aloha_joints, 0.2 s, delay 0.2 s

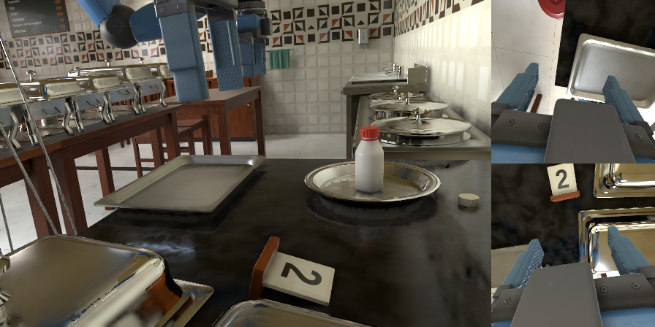R joints -2 34 74 0 -104 2, 645 -200 236, 8 0 -100, -1 -100 0, 94. L joints 16 22 93 0 -115 -16, 538 344 227, 0 0 -100, 0 -100 0, 94. Torso joints 807. Camera 794 -576 259, -30 92 -26, 95 29 -7
[0.272, 0.390, 1.618, 0.000, -2.009, -0.272, 1.00, -0.028, 0.599, 1.299, 0.001, -1.820, 0.035, 1.00, 0.807]

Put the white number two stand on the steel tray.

[0.272, 0.390, 1.619, 0.000, -2.009, -0.272, 1.00, -0.059, 0.596, 1.218, -0.012, -1.610, 0.071, 1.00, 0.807]
